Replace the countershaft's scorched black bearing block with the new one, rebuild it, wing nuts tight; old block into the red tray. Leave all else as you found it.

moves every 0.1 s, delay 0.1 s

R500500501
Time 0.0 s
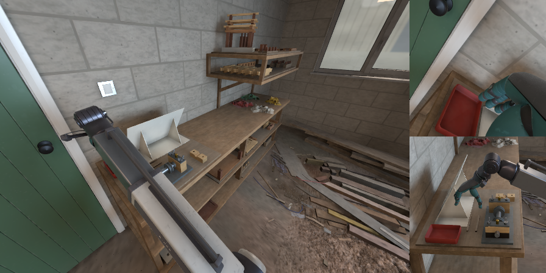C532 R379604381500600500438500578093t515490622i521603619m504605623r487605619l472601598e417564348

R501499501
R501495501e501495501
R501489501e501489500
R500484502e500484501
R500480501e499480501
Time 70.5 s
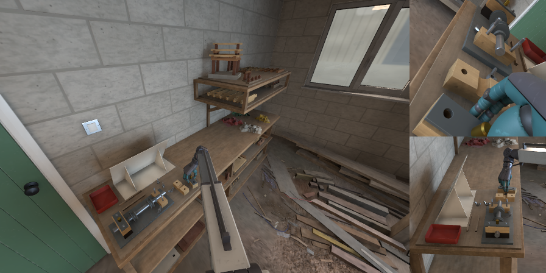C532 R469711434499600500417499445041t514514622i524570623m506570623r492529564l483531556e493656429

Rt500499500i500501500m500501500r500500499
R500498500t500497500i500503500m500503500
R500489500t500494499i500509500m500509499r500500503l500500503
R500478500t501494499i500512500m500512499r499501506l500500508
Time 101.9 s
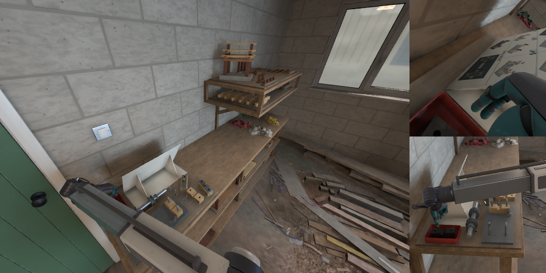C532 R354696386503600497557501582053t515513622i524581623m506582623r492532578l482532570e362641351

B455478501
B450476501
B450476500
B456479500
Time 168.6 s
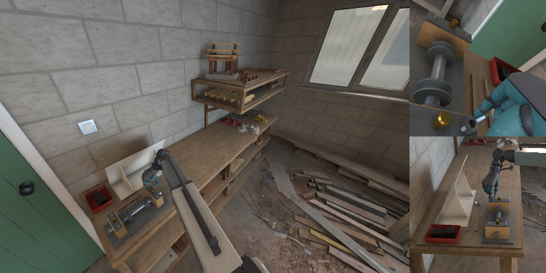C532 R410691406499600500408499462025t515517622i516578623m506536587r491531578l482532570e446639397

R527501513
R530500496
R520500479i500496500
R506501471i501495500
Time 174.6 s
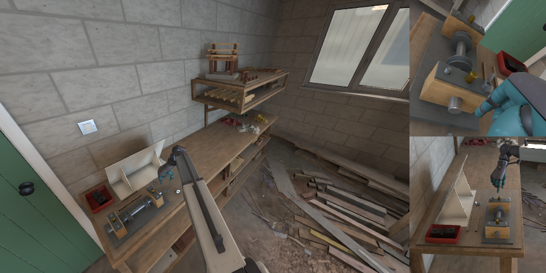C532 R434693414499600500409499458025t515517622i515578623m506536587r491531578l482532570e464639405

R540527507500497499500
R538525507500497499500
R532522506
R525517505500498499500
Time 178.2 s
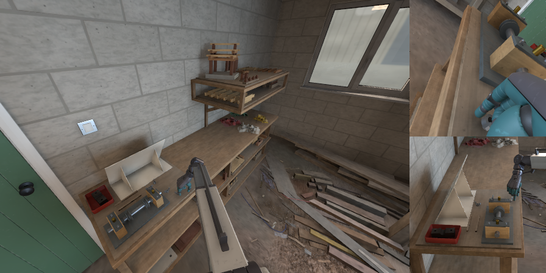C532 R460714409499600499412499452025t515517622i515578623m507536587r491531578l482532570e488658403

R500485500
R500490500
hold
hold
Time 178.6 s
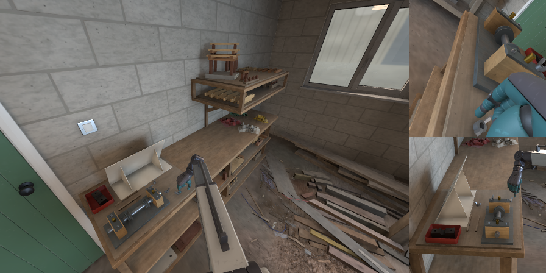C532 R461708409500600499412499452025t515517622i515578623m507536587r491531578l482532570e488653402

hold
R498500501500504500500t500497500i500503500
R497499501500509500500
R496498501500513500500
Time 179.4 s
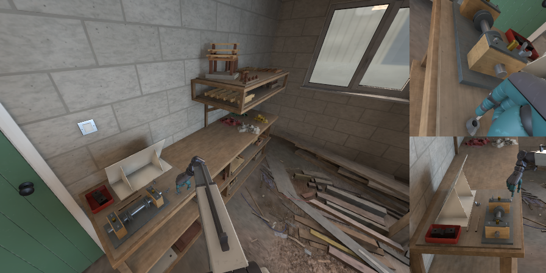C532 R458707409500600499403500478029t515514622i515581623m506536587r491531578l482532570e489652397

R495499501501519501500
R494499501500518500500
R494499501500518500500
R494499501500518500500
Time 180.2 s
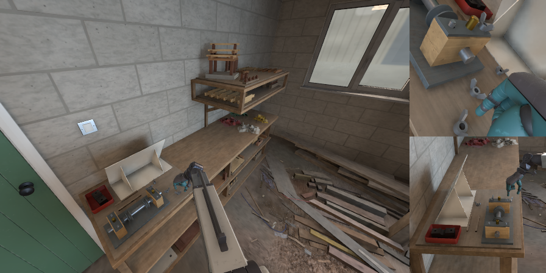C532 R454707410499600499405500531029t515514622i515581623m506536587r491531578l482532570e488651383

R497501501500518500500
R497502500500519500500
R496502500500519500500
R496503501501519500500
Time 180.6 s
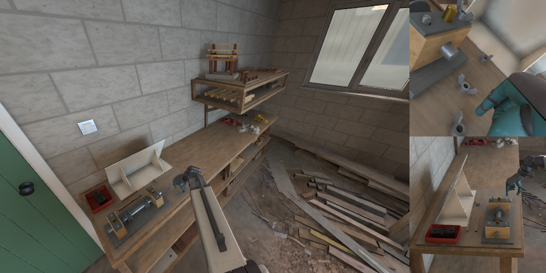C532 R453707410499600499417500556029t515514622i515581623m506536587r491531578l482532570e485651376

R496504501501518500500
R494504501500517500500
R493504501500517500500
R495504501500514499500
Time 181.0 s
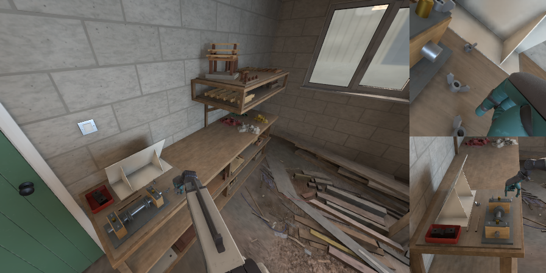C532 R451709410499600499434500575029t515514622i515581623m507536587r491531578l482532570e481652370

R496504501500510500500
R498502501500505500500
hold
hold
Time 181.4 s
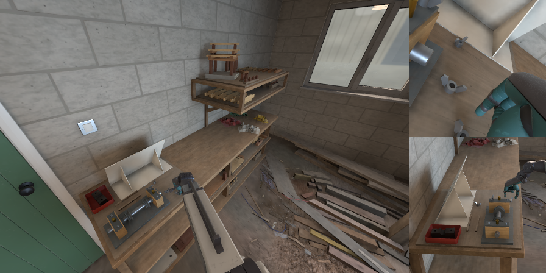C532 R450710410499600500444500583029t515514622i515581623m506536587r491531578l482532570e477653368

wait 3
R500501501
hold
R500501501
hold
hold
R500510500t500503500i500497500
R500518500t500506500i500493500
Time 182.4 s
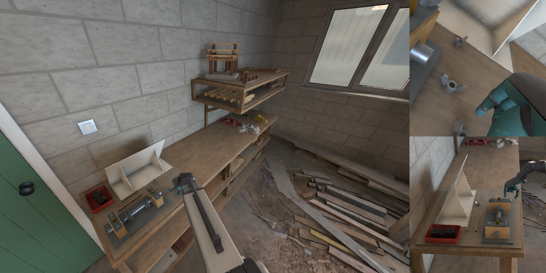C532 R450710411499600500444500583029t515514622i515581623m506536587r491531578l482532570e477653368

R500517500t500509500i500490500
R500510501t500509500i500489500
R499505501i500489500
Rt500505500i501489499
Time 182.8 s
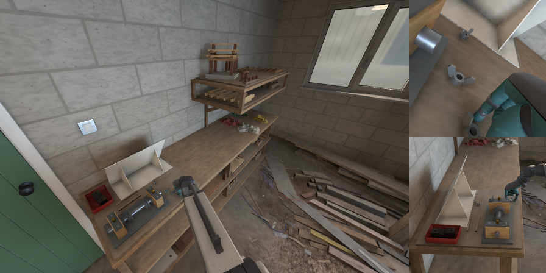C532 R450716410499600500444500583015t515523622i515569623m506536587r491531578l482532570e477658368

Rt500507500i501490499
Rt500510499i500496499
Rt500513499i500497499
Rt500504498i500496499m500500499
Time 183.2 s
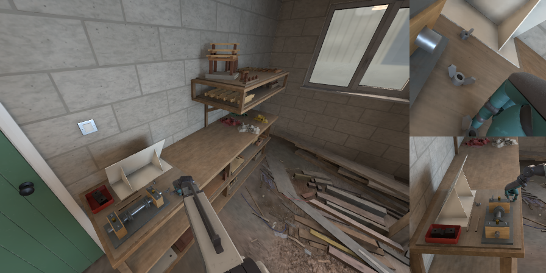C532 R450716410499600500443500583004t515529622i516560622m506536587r491531578l482532570e477658368

Rt501505498i502490498m500499497r500499497l501500498
Rt501509496i502485496m500498496r500499496l502499496
Rm500498496r500499496
R500499500t502513496m500498496r500499496l502499496
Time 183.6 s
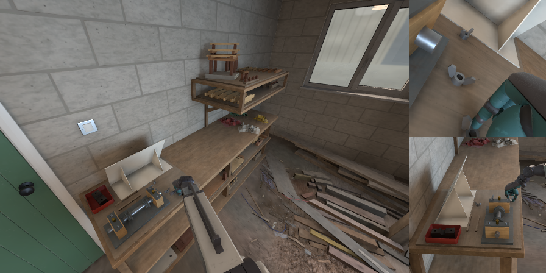C532 R450716410499600500444500583002t515529622i516557621m506535584r492530576l483531567e477658368

R499492499m500498496r500499496l501499496
R497483498500498500500i502490497m500499496r500499496l501499496
R495481496500493500500m500499496r500499496l501499496
R493484495500487500500m500499496r500499496l501500497
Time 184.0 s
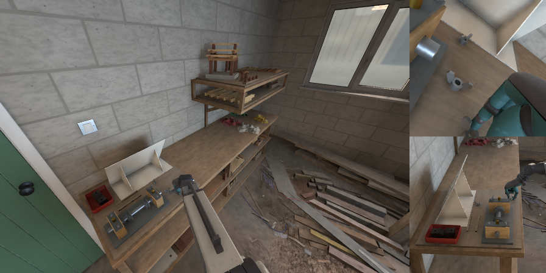C532 R449712410499600500442500581002t515528622i517556621m507533579r492529572l484530562e477656367

R491486494500483500500m500499496r500499496
R489486492500482500500m500499496r500499496l500500498
R488486491500482500500
R488486491500481500500m500500497r500500496l500501499
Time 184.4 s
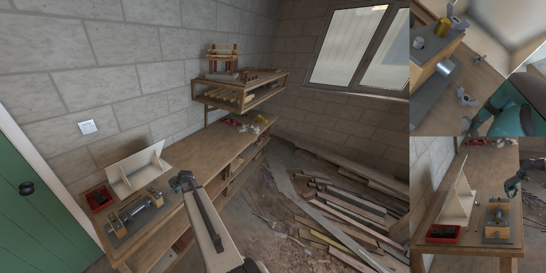C532 R445706406500600500425500566001t515528622i517556621m507532574r492528568l484530559e477650368

R488486491499481500500
R489486491499482500500
R488485490499482500500t503514496m500501498r500500497l500500499
R486484490500481501500
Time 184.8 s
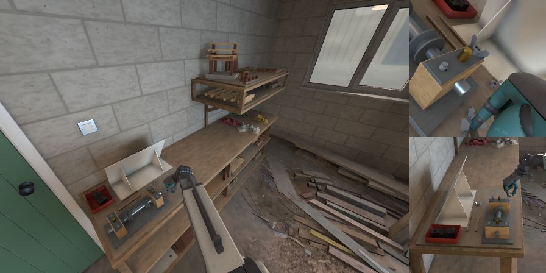C532 R440700402500600500410500543001t515528622i517556621m507532572r492528566l483531557e475645371

R486484490500481501500
R487485490499482500500
R488486491499482500500
R489488492499482500500
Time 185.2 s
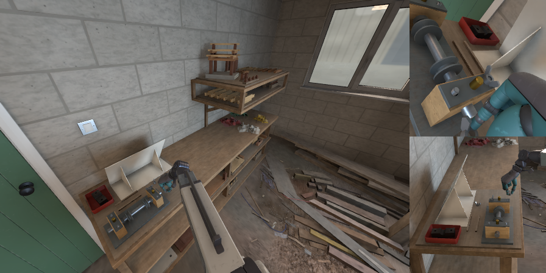C532 R434693398500600500402500518001t515528622i517556621m507533570r492528564l483531556e472640373

R489489492499481500500
R489490492500481500500
R488492491500481500500
R487494490499482500500
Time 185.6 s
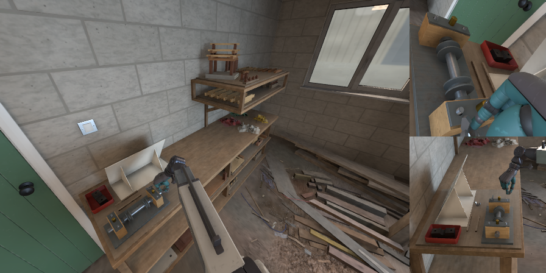C532 R430688394500600501400500490001t515528622i517556621m507533570r492528564l483531556e468636377

R486499490499483500500
R487503490499484500500
R490506493499487500500
R493507496500491501500
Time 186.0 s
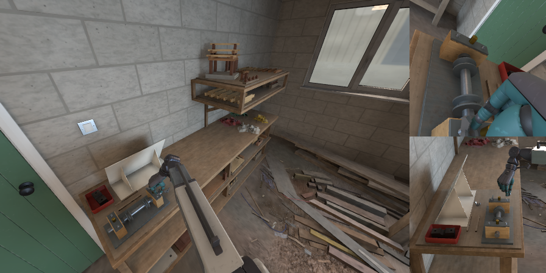C532 R425688389500600500406500467001t515528622i517556621m507533570r492528564l483531556e461635380

R497505498
hold
hold
hold
R497501501501500498500
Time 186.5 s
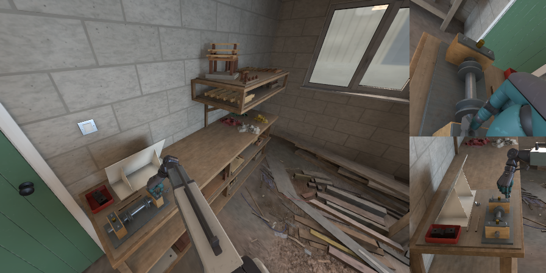C532 R423690388499600500408499462001t515528622i517556621m507533570r492528564l483531556e459637381

R495502501503500497500
R496502501
R498503500
R499504500
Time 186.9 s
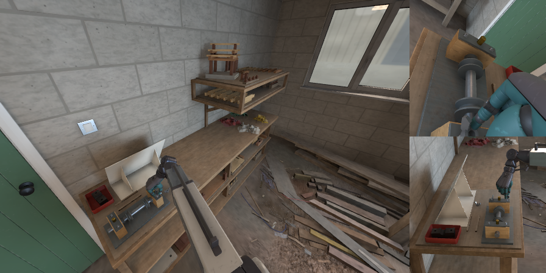C532 R422691389502600503408503462001t515528622i517556621m507533570r492528564l483531556e457637380

R500504500
hold
R500501501
hold
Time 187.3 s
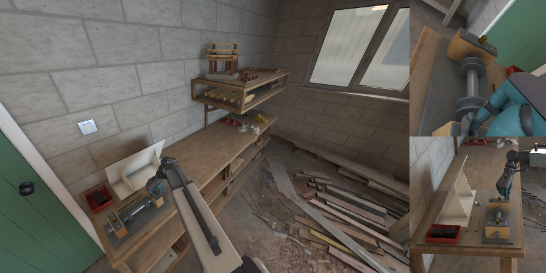C532 R422692388502600503408503462001t515528622i517556621m507533570r492528564l483531556e457638380

hold
R500501500501500501500t502511497i500493498r500501499
R500502500502500501500t501504499i500498499r500500499
Rt500499500i500501500r500499500
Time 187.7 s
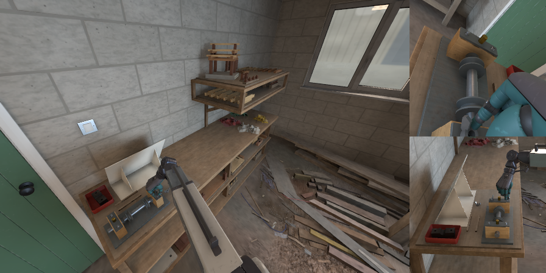C532 R422692388501600504408502462002t516528622i517556621m507533570r492528564l483531556e457638379

Rr500499500
Rt500499500i500501500
Ri500501500
Rt500497500i500503501r500501500
Rt500494499i499508501m500500505r500500503l500500503
Rt500492499i499513501m500501510r499502506l500500508
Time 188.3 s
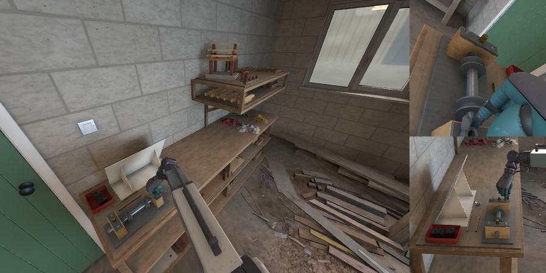C532 R422692388501600504408502462007t516524622i517560622m507533570r492528565l483530556e457638379

Rt499491500i498514501m500502511r499501506l500500506
Rt499491500i499513500m500503510l499501509
Rm500502507r500501503
Rt500498500m500501503r500501503
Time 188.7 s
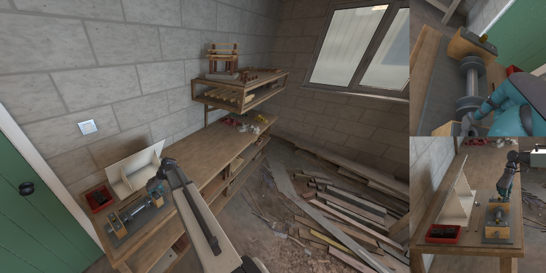C532 R422692388501600504408502462026t515514622i515576623m507535583r492529572l482531565e457638379

R503498507499500500500t500501500m500501502r500501503l500502505
R509495519496500501500t500503500r500501503l501501502
R517495525495500501500t500503500l501501502
R525497523r500501502
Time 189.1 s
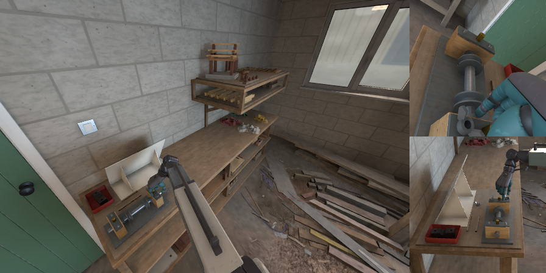C532 R424691393500600501408500462028t515515622i515579623m507536586r492531577l482532569e458638383

R528500511
R528500494l500500501
R520501480i500496500
R504501472i501495500
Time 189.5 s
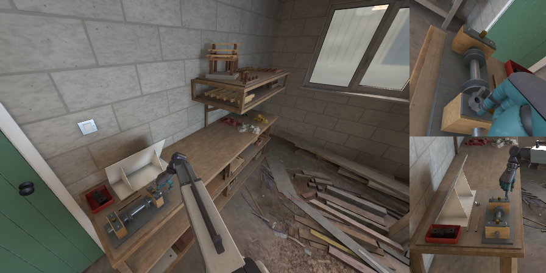C532 R435691394500600500408499462028t515516622i514582623m507536586r492531578l482532570e468638387

R488501475i501496500
R474500487
R471500503i500502501
R477500520i500505501
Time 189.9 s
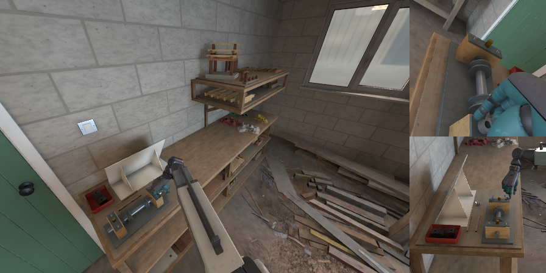C532 R429691387500600500408500462023t515516622i516572622m507536586r492531578l482532570e465638379

R492501529i499507500
R510501529i499506500
R524501518i499502500
R530500501
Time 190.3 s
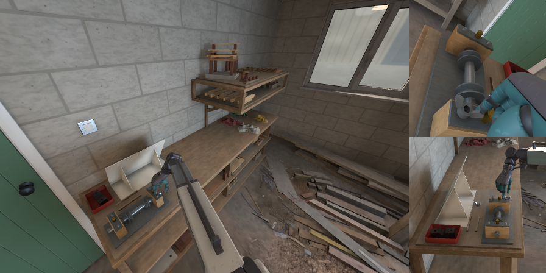C532 R429691397500600500408500461028t515516622i515582623m507536586r492531578l482532570e461638388

R524500485i499497500
R510501473i500495500
R493501472i501495500
R478501480
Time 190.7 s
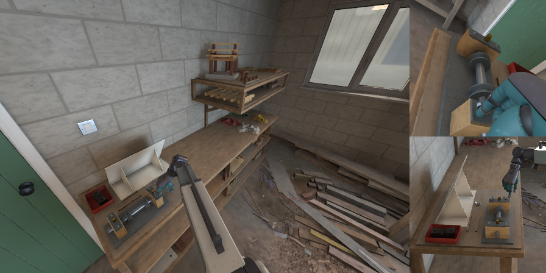C532 R435691389500600500407500462026t515516622i514578623m507536586r492531578l482532570e469638382

R471500497i501501500
R474500515i501504500
R486500526i500506500
R504501530i499507500
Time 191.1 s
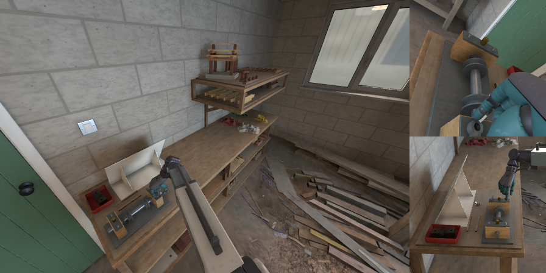C532 R426691390500600500408500461024t515516622i517575623m507536586r492531578l482532570e461638381

R519501523
R529501508
R527500491i499496500
R517500476i500494500
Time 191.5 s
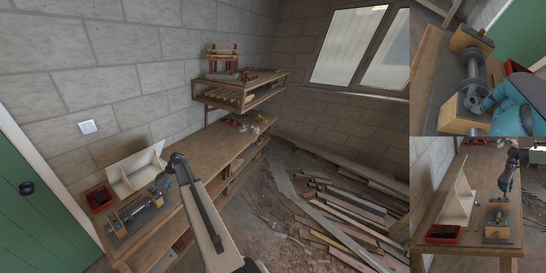C532 R434692396500600500408500462029t515516622i514585622m507536586r492531578l482532570e466639388

R500501471i501493500
R483501476i501495500
R473500491
R472500509i500502501
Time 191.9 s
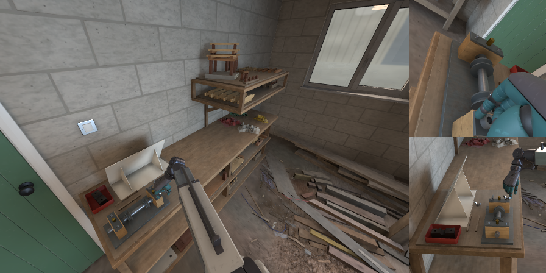C532 R432692387500600500408500462024t515516622i515574622m507536586r492531578l482532570e467639379

R481500522i500505501
R497501530i499507500
R513501527i499505500
R527501515
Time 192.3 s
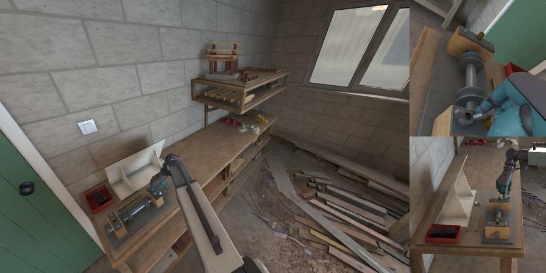C532 R427692395500600499408500461027t515516622i515581623m507536586r492531578l482532570e460639386

R529501496
R522501480i500494500
R506500472i501493500
R488500474i501495500
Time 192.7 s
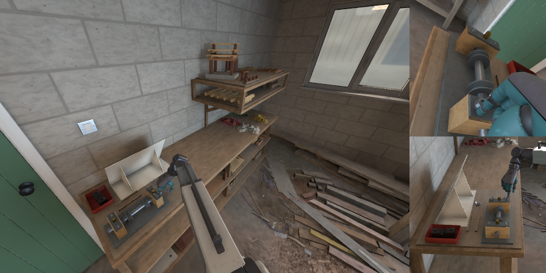C532 R436692392500600500407500462027t515516622i514580623m507536586r492531578l482532570e469639385

R475500485i501499500
R470501502
R477501518i500504500
R493501527i499507500
